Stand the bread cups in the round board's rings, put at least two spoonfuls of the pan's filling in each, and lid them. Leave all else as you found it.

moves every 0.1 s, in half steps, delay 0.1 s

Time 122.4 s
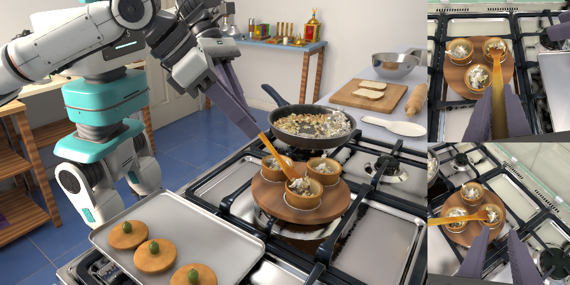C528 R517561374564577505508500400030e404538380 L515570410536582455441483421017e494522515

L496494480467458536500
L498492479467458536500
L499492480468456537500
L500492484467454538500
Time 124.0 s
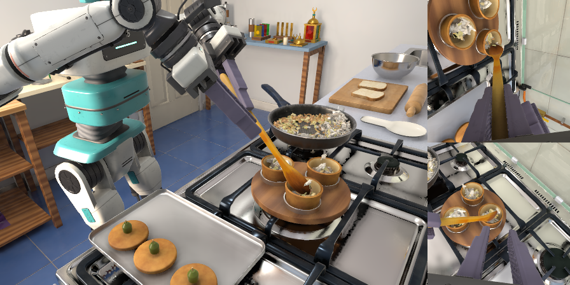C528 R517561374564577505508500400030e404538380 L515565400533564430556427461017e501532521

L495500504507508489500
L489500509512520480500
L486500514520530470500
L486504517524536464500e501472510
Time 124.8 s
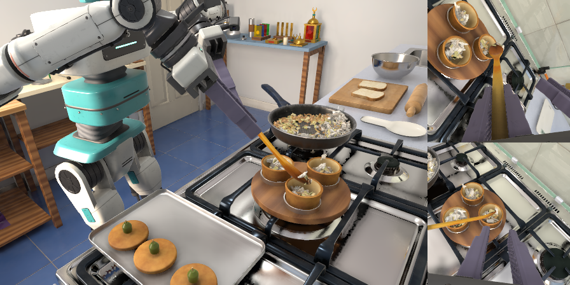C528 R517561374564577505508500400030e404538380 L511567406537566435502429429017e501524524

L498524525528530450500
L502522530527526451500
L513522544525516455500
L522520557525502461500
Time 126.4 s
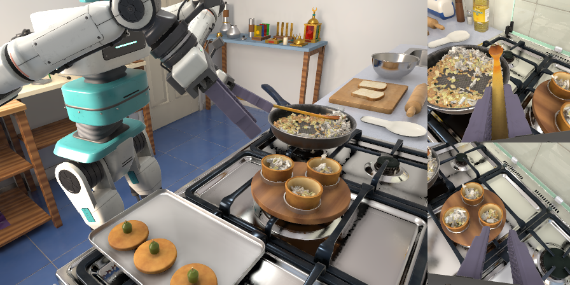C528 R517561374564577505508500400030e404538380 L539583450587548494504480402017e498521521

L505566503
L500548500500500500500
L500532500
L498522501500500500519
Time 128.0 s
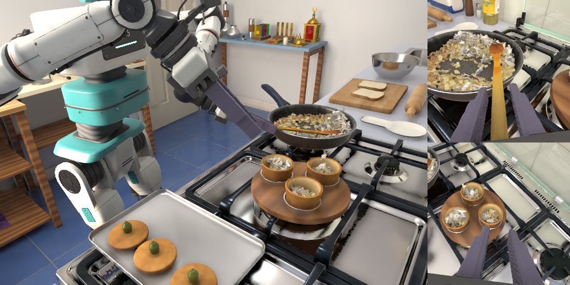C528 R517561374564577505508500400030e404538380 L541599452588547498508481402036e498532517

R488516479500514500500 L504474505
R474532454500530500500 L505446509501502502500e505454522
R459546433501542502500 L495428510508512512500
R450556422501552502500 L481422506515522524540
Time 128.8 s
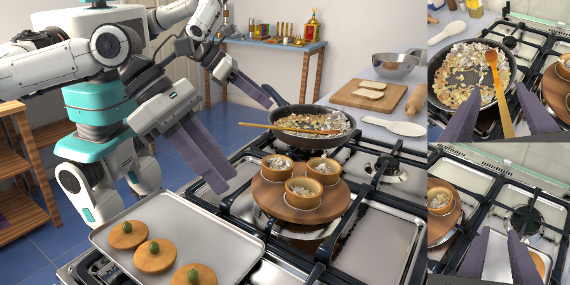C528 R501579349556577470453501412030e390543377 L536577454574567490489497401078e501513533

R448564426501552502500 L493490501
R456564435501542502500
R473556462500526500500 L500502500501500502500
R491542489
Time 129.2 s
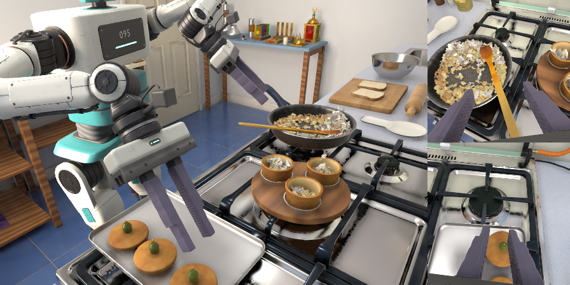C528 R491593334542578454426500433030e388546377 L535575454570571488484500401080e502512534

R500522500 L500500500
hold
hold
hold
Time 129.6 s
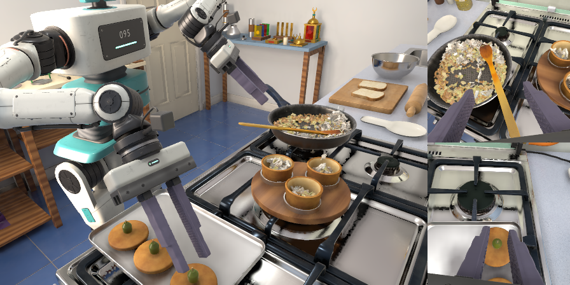C528 R490597333541578453424500435030e388547377 L535575454569571489484500401080e502512534

hold
hold
hold
hold
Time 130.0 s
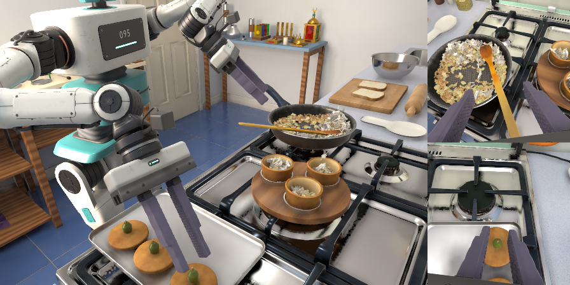C528 R491597334541578453424500435030e388547377 L535575454570571489484500401080e502512534

hold
hold
hold
R498520501500500500497e497498500
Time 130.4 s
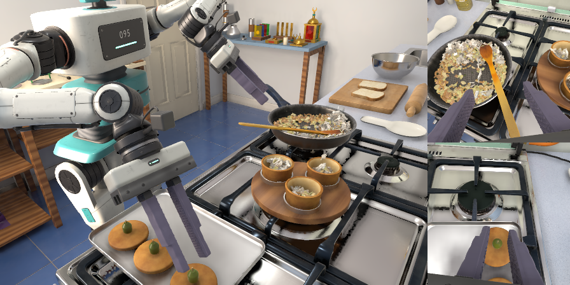C528 R491597334541578453424500435030e388547377 L535575454570571489484500401080e502512534

R497538500500500503496
R499542498
R500536500
R500520500
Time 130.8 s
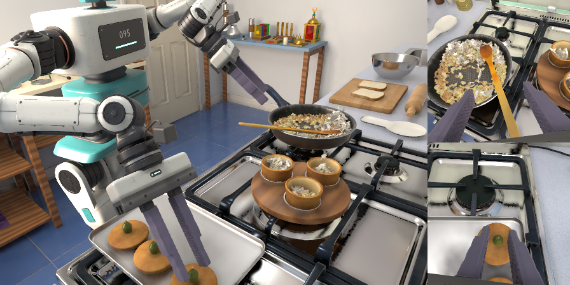C528 R490604334540578453424499435027e389549378 L535575454570571489484500401080e502512534

R500506500502500499497
hold
R500500500500500500497
hold
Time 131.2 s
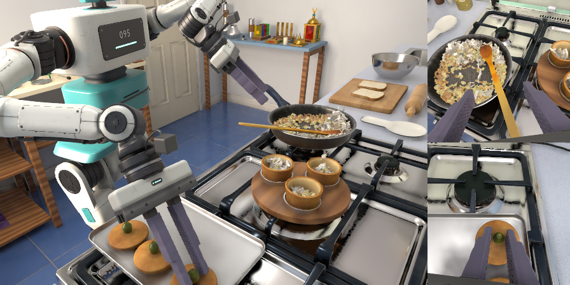C528 R490606333541578453424500435023e389549378 L535575454570571489484500401080e502512534

R498500501500500500497
hold
hold
hold
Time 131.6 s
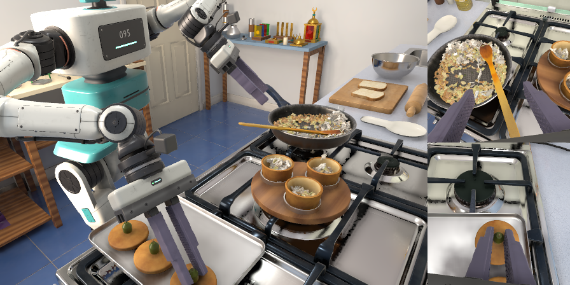C528 R490606334541578453424500435017e389549378 L535575454570571489484500401080e502512534

R502472499
R503444500
R508418506500498500497 L500500500
R518412519500494500496
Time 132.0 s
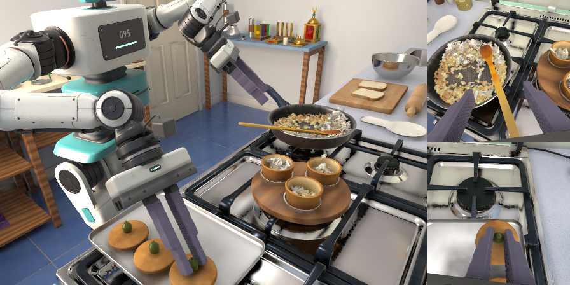C528 R491595334541578453425500434017e389546377 L535575454570571489484500401080e501512534

R545432541500490500509
R567464561500486500500
R578488570498484501500e559492508
R582496575499482498497e559494511
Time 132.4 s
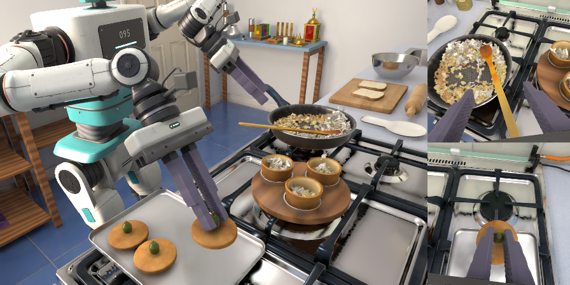C528 R504585346545579457432500427016e399544378 L535575454570571489484500401080e501512534

R582500575499482498500e561496514
R582500575500482500500e566502520
R582500575500482500509e569502523
R580502576502482499500e563502525
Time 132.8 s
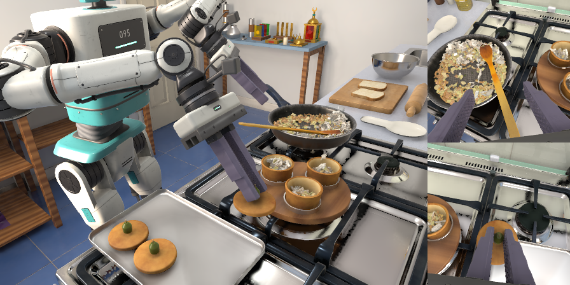C528 R522585362550579464442499419016e413543382 L535575454570571489484500401080e501512534

R580500576500480497497e563500528
R579498575499482498496
R579500575500482500509
R580500576500482500500
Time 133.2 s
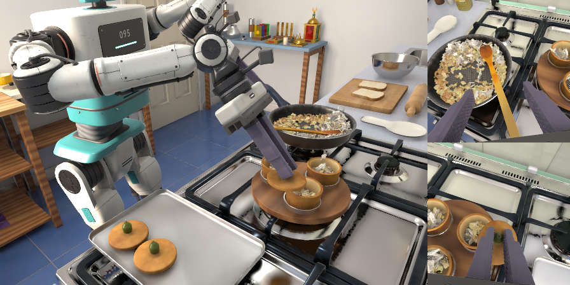C528 R539585379555578471454500411015e428543390 L535575454570571489484500401080e501512534

R580500576500482500500
R580500576500482497497
R578502573500482497496
R570506567500484500509
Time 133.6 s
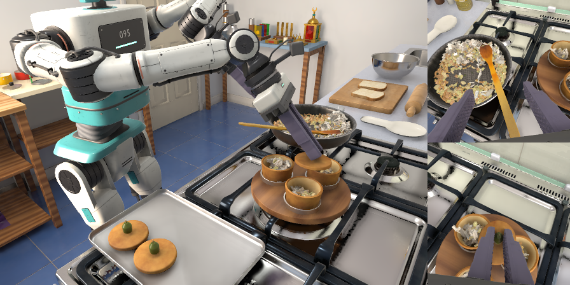C528 R557586395559578480467500406015e443543403 L535575454570571489484500401080e501512534

R543516542499490498500
R517524517
R503520500
hold
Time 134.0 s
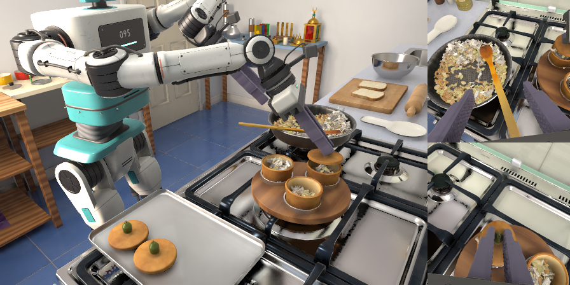C528 R563590401560578482471500404014e448544409 L535575454570571489484500401080e501512534

hold
hold
R499500498501500502500
hold
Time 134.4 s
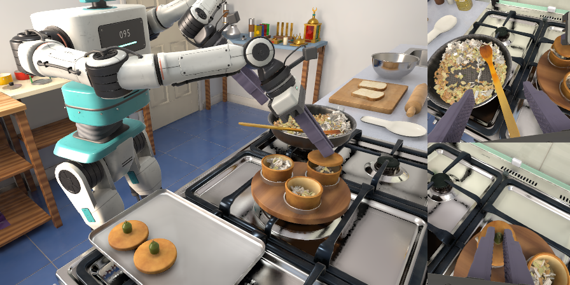C528 R563590401560578482471500404015e448544409 L535575454570571489484500401080e502512534

hold
hold
hold
hold
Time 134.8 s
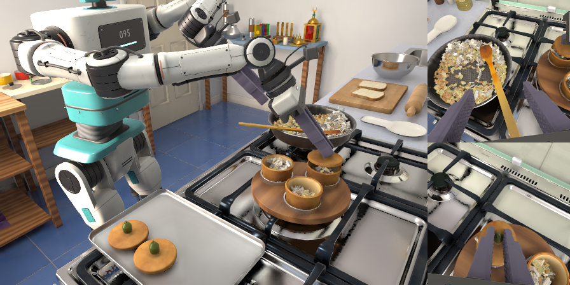C528 R563590401559578482471500404015e448544409 L535575454570571489484500401080e502512534

hold
hold
hold
R500510500
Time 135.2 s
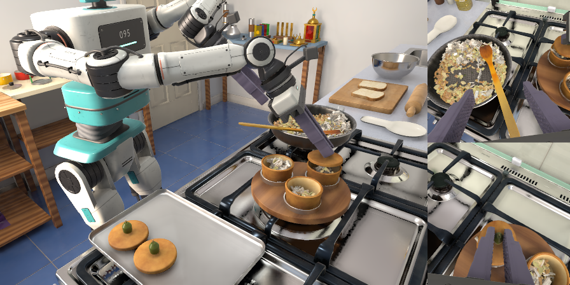C528 R563590401559578482471500404015e448544409 L535575454570571489484500401080e502512534

R502520499
R502522499
R500516500500500500519
R500508500
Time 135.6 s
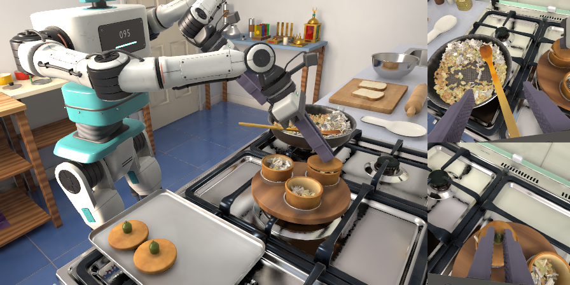C528 R563593401559578482471500404015e448546409 L535575454570571489484500401080e502512534

hold
hold
hold
hold
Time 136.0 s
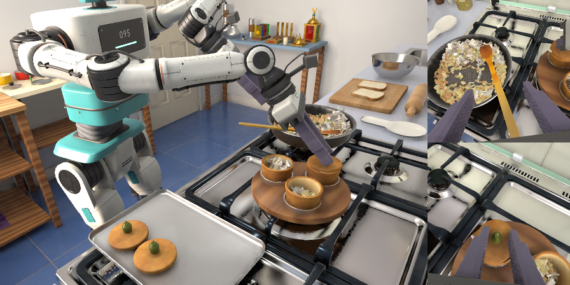C528 R563594401559578482471500404034e448546409 L535575454570571489484500401080e502512534

hold
hold
hold
hold
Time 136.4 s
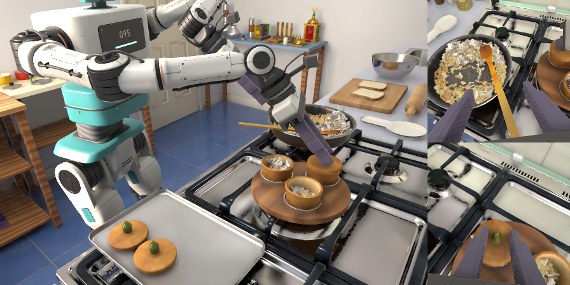C528 R563594401559578482471500404034e448546409 L535575454570571489484500401080e502512534

hold
hold
hold
R494474502
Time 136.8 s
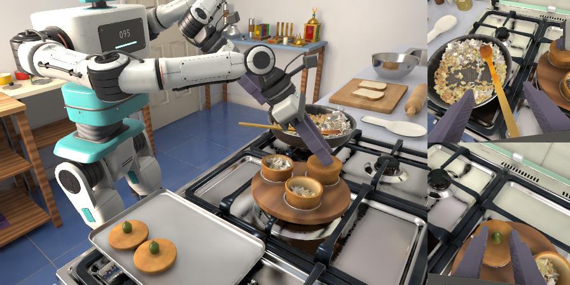C528 R563594401559578482471500404034e448546409 L535575454570571489484500401080e502512534

R486446502
R464432491500504500500
R442438478501508502496
R423466458503514503500
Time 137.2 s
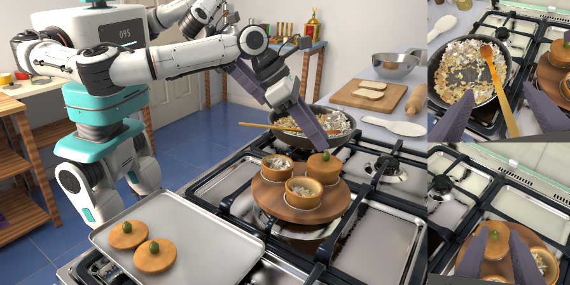C528 R555581399559578480468500405034e442541402 L535575454570571489484500401080e502512534

R410496446503518503500
R404514439502518506500
R404516439502518506500
R403516441504518505500
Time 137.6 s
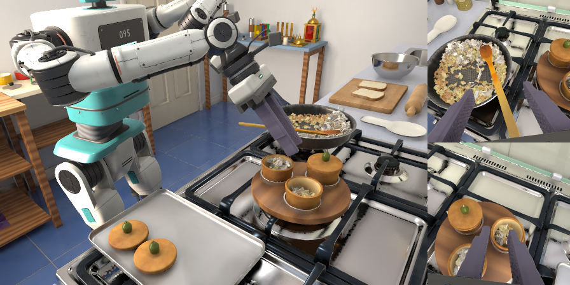C528 R535582387554580474456500410030e427542389 L535575454569571489484500401080e502512534

R403516441504520505500
R404516439502520506500
R404516439502518506500e425498470
R404514439504518505500
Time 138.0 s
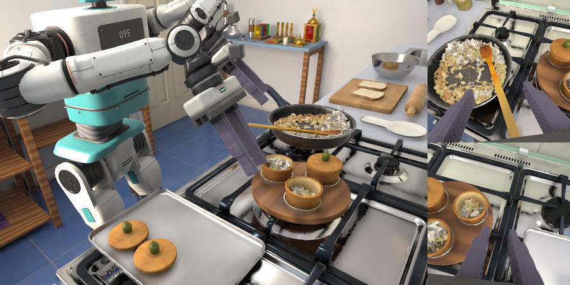C528 R514585374548582468444501417030e409543381 L535575454569571489484500401080e502512534

R404512442504520505500
R404514442502520506500
R406514441502518506500
R406514441504518505500
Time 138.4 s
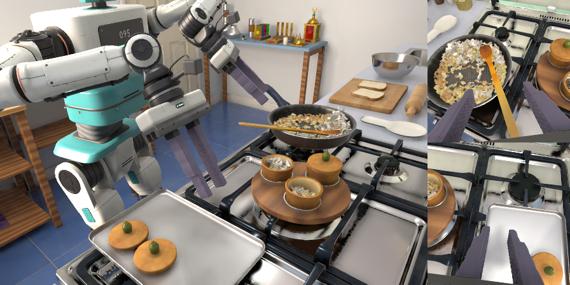C528 R496587363541584464434501425030e396543378 L535575454569571489484500401080e502512534

R405516444503518503500
R411522447501518504500
R424528454501516504500
R456534472
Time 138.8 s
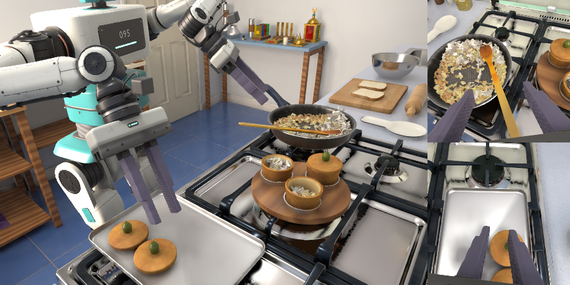C528 R474592350534585460423500436030e377544378 L535575454570571489484500401080e502512534

R485534492501502502500
R498522501
hold
hold
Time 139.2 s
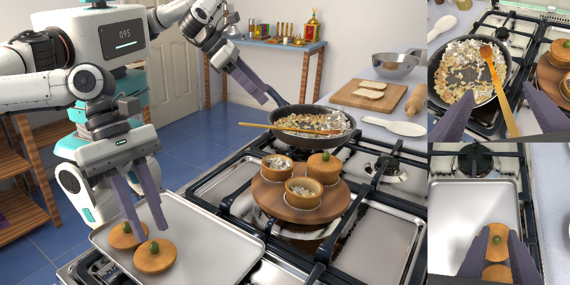C528 R472597349533586460423500436030e375544378 L535575454570571489484500401080e502512534

R500500500
R502504499500500500497
R502522499500500500496
R502538499
R500542500500500500497
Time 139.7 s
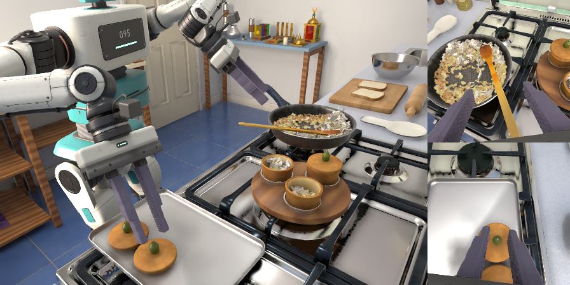C528 R472600349532586460423500436026e375545378 L535575454570571489484500401080e501512534

R500536500
R500520500500500500497
R500506500
R500500500500500500497
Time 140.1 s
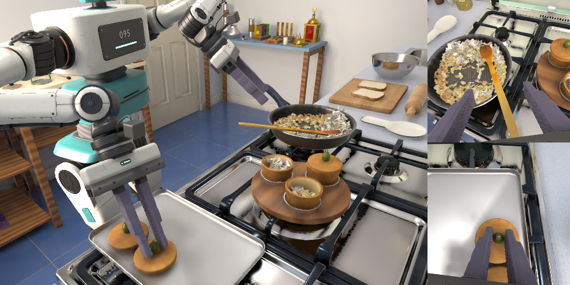C528 R473606348532586460423500436020e375546378 L535575454570571489484500401080e501512534

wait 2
R500500500500500500497
hold
R500500500500500500496
R500500500500500500509
hold
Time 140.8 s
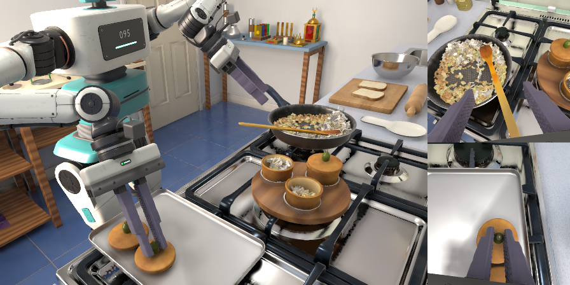C528 R473606348532586460423500436016e375546378 L535575454570571489484500401080e501512534

R500500500500500500497
R500500500500500500496
R500500500500500500509
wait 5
R500476500
R501448502
R507424505e510480497
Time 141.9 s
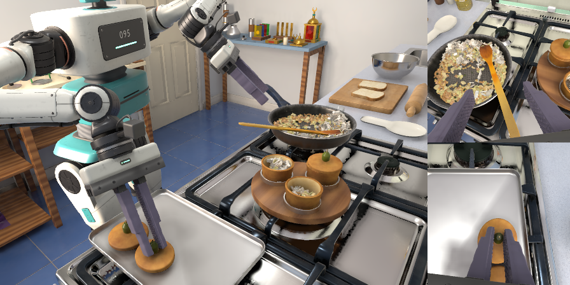C528 R473603348532586460423500437015e375545378 L535575454570571489484500401080e501512534

R519414507500498500500e526478497
R547430518500492500500e549484496
R574458532501486502500
R592482540498484501500
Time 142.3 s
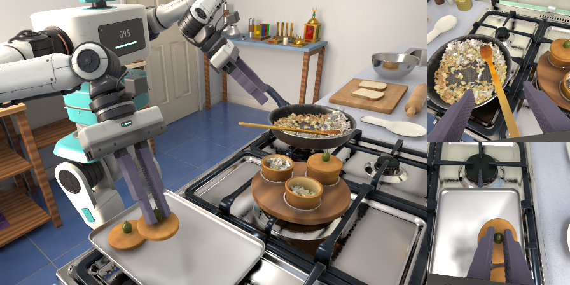C528 R477588351534586462425500434015e381542377 L535575454570571489484500401080e501512534

R596496542499484498500
R596500542499484498500
R596500542500482500500
R596500542500482500500
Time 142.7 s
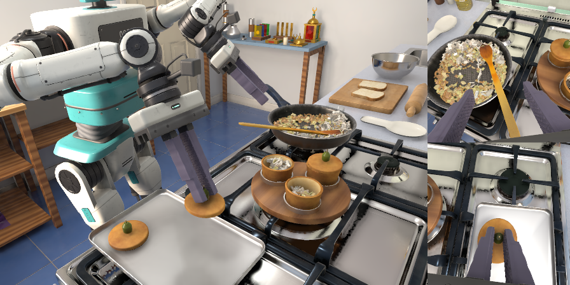C528 R501586361538586467434499425015e404542379 L535575454570571489484500401080e501512534

R596500542500482497500
R594500543500484497500
R594500543499484498500
R596500542499482498500
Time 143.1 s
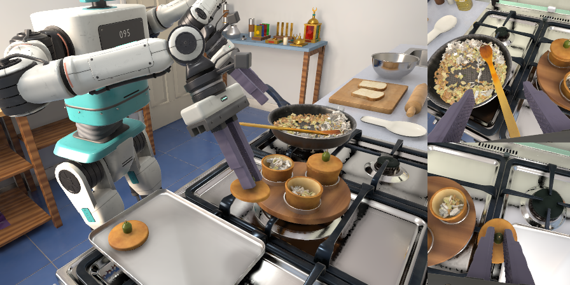C528 R521586370542587472445500417015e422542386 L535575454570571489484500401080e501512534

R596500542499482498500
R592502540499484498500
R581504537499486498500
R549516521
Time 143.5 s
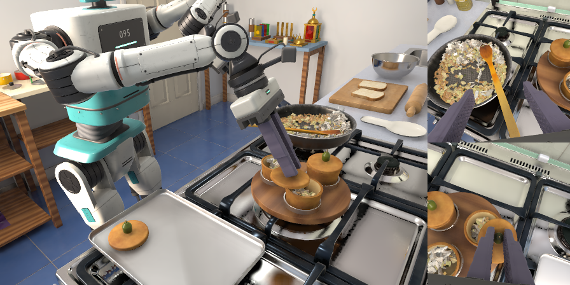C528 R540586378544587477455500411015e436541396 L535575454570571489484500401080e501512534

R519524507499496498500
R503518497
R500506497
hold
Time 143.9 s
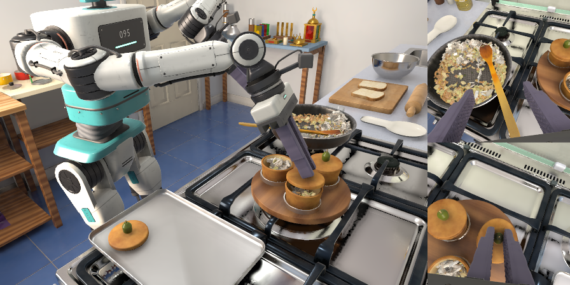C528 R546590381546586478459499409015e441542401 L535575454570571489484500401080e502512534

hold
hold
hold
hold
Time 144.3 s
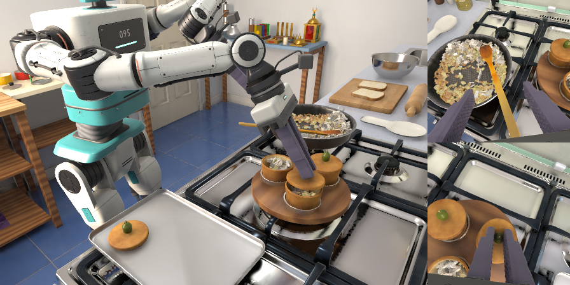C528 R546590381546586479459499409015e441542401 L535575454570571489484500401080e502512534

hold
hold
hold
hold
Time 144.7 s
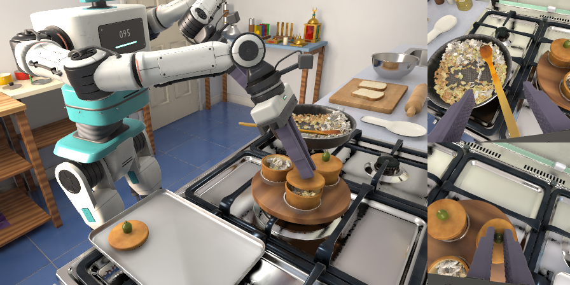C528 R546590381546586479459499409015e441542401 L535575454570571489484500401080e502512534

hold
R498510501
R498520501
R497522500
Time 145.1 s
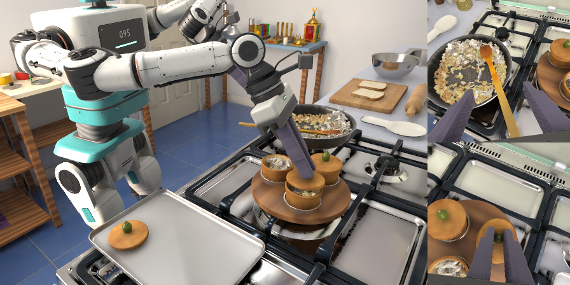C528 R546592381546586478459499409015e441543400 L535575454570571489484500401080e502512534

R500514500500500500519
R500506500
hold
R500502500
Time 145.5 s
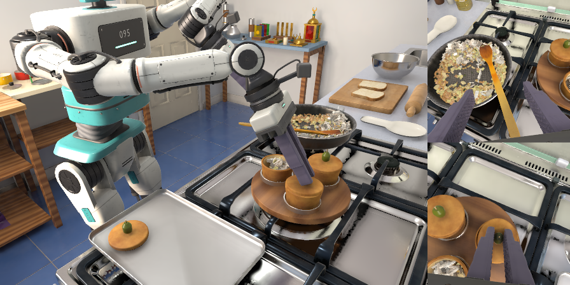C528 R546594381546586478459499409019e440544400 L535575454570571489484500401080e502512534

hold
hold
hold
hold
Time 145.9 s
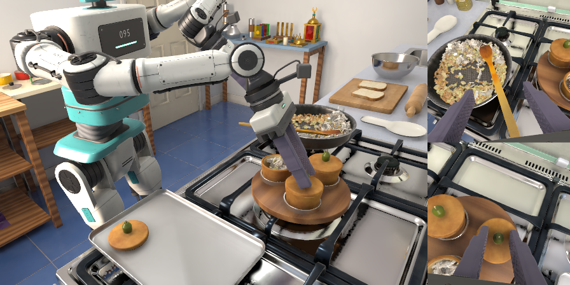C528 R546594381546586478459499409034e440544400 L535575454570571489484500401080e502512534

hold
hold
hold
hold
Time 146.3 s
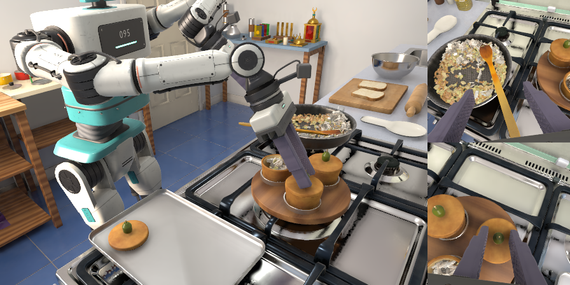C528 R546594381546586478459499409034e440544400 L535575454570571489484500401080e502512534

hold
R496474501
R487446503
R466430500502504499500
